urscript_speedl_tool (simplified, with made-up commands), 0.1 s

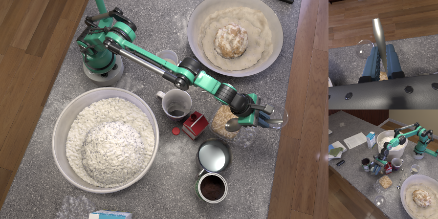R 266 707 179, 71 68 -18, -23 -2 -97, 10. Camera 959, 0 96 29, 100 0 0

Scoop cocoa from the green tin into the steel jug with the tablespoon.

speedl(in_tool([0.029, 0.240, -0.028, -0.63, 0.32, -0.17]), a=5)
rq_move(254)
